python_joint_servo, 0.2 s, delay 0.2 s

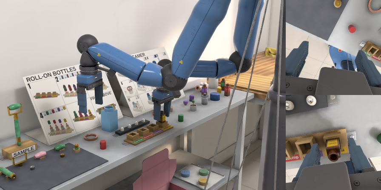R joints -29 -2 95 -4 -90 45, 402 -56 57, 8 -3 -100, -28 -96 0, 56. L joints 12 18 97 0 -115 -12, 522 309 207, 0 0 -100, 0 -100 0, 94. Torso joints 818. Base. Camera -252 1427 681, 43 -85 -31, -90 -45 -1
right.servo_j([-0.499, -0.031, 1.659, -0.064, -1.565, 0.781])
right.gripper.move(0.056)
left.servo_j([0.208, 0.318, 1.690, 0.000, -2.008, -0.208])
left.gripper.move(0.094)
torso.move(0.818)
base.move(0.000, 0.000, 0.000)

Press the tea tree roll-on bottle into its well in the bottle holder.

right.servo_j([-0.490, -0.042, 1.787, -0.063, -1.682, 0.765])
